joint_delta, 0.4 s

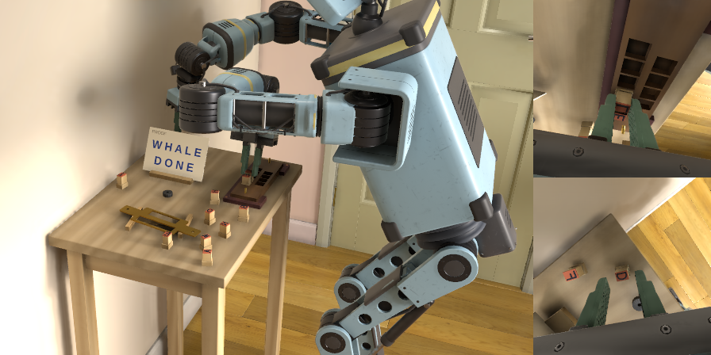R joints 124 13 -104 75 -92 78 -91, 606 -65 68, 16 -8 -98, -44 -90 1, 34. L joints 118 15 -101 116 -93 98 11, 367 70 45, 1 30 -95, -100 1 0, 18. Torso joints 379. Base. Camera -129 1587 863, 25 -85 -46, -95 -31 5

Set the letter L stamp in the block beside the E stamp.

R500500500499500500499500 L495499496498493497499494 B500500500
